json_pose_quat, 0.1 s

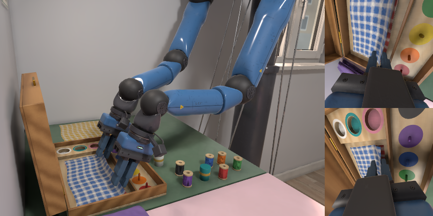R 629 80 36, 42 0 -91, -91 0 -42, 15. L 630 250 37, 42 0 -91, -91 0 -42, 15. Base. Camera 814 795 410, -46 -84 -29, -88 47 5
{"right": {"position": [0.629, 0.080, 0.036], "rotation": [0.151, -0.692, 0.690, -0.151], "gripper": 0.015}, "left": {"position": [0.630, 0.250, 0.037], "rotation": [0.153, -0.689, 0.692, -0.153], "gripper": 0.015}, "base": [0.000, 0.000, 0.000]}

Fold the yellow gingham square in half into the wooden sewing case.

{"right": {"position": [0.627, 0.080, 0.046]}, "left": {"position": [0.628, 0.250, 0.046]}}
